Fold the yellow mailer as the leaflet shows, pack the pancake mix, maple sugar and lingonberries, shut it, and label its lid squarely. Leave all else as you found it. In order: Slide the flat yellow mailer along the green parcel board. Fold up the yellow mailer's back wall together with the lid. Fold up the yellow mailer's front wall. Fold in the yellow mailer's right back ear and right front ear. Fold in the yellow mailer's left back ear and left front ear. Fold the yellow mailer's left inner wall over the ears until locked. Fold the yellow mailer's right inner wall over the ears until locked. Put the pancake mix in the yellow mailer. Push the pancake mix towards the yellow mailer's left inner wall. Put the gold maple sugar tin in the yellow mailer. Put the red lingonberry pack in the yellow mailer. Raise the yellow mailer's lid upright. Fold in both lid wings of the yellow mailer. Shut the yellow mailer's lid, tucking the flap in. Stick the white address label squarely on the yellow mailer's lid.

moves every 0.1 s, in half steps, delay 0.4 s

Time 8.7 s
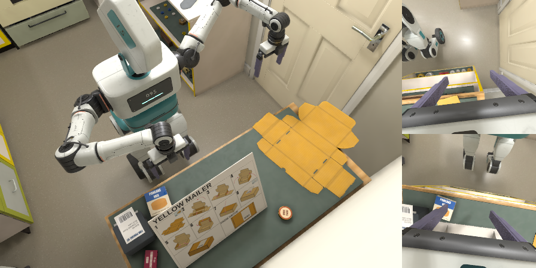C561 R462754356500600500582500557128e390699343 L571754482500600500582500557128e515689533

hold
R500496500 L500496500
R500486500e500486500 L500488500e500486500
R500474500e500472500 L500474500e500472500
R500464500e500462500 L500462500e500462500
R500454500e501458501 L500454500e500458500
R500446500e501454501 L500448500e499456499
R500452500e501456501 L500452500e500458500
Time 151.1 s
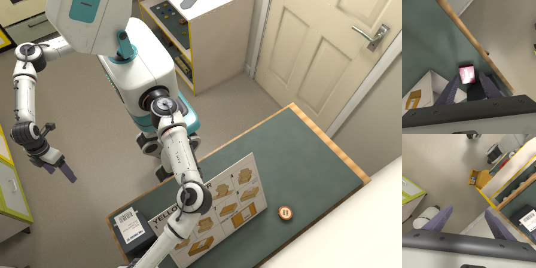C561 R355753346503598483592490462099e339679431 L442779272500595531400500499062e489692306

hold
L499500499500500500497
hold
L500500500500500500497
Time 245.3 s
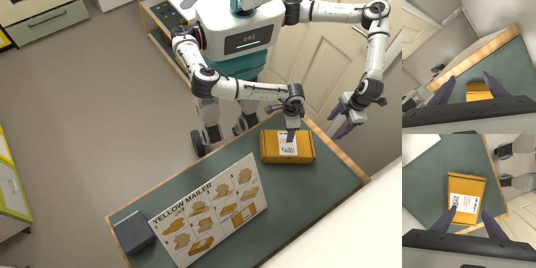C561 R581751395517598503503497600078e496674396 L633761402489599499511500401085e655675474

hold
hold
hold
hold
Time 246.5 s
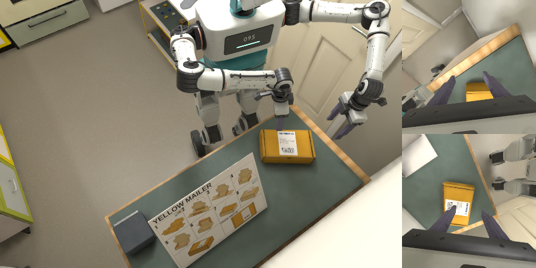C561 R571743402517598503503497600078e485666396 L633761402490599499511500401085e655675474

hold
hold
hold
hold
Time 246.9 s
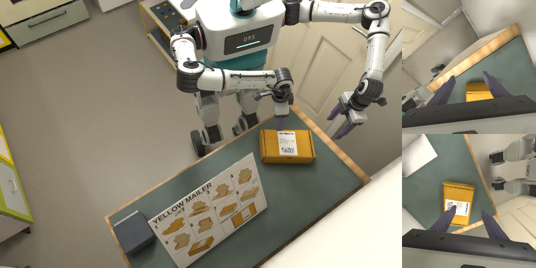C561 R571743402517598503503497600078e485666396 L633761402490599499511500401085e655675474

done
